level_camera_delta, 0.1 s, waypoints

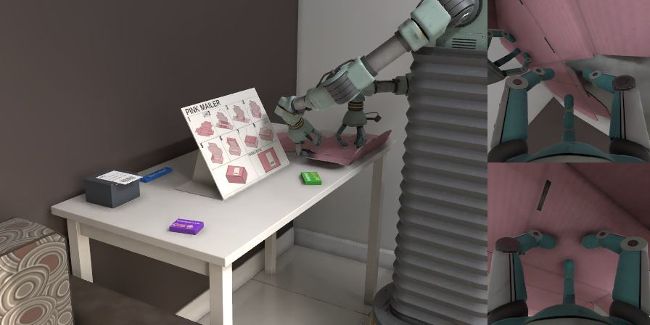R 433 612 2160, -1 100 0, -54 0 -84, 43, tips 0 -29 132, 27 15 132, -25 15 132. L 240 572 2032, 37 72 59, -39 70 -60, 52, tips 0 34 146, 29 -17 147, -30 -17 146. Base. Camera 1373, 0 30 95, 100 0 0

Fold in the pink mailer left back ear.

R501516500500499499504t500499503i498502504m495502505 L504501510500500500488t500493500i494504500m505502500 B500500500
